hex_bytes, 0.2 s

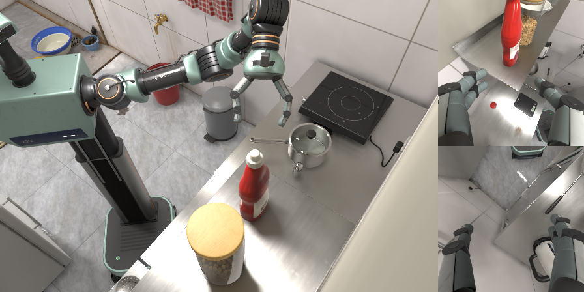R -787 1058 129, 0 100 0, 99 0 11, 126, tips 0 -75 146, 12 74 147, -12 74 147. L 46 628 508, -12 61 -78, -99 0 15, 80, tips 0 49 146, 12 -48 147, -12 -48 147. Camera 2272, -6 82 57, 100 7 0

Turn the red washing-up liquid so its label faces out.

done
